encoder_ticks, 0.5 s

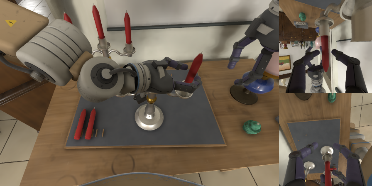R joints 151 31 -126 113 -70 44 -9, 345 -262 281, 0 0 -100, -99 11 0, 41, tips 0 -29 146, 0 29 147. L joints 112 10 -106 126 -16 -43 33, 341 -136 284, 41 -85 -34, 90 43 0, 33, tips 0 25 146, 0 -24 147. Torso joints 449. Base. Head -1 54. Camera 99 -2 529, 59 -1 -81, -1 -100 0
3763,2398,616,3338,1253,2544,1947,41,0,-29,146,0,29,147,3317,2156,846,3485,1869,1561,2421,33,0,25,146,0,-24,147,449,0,0,2048,2040,2659

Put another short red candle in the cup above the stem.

3763,2398,617,3339,1253,2544,1948,42,0,-29,146,0,29,146,3412,2244,856,3577,1809,1626,2553,33,0,25,146,0,-25,147,450,0,0,2048,2040,2659
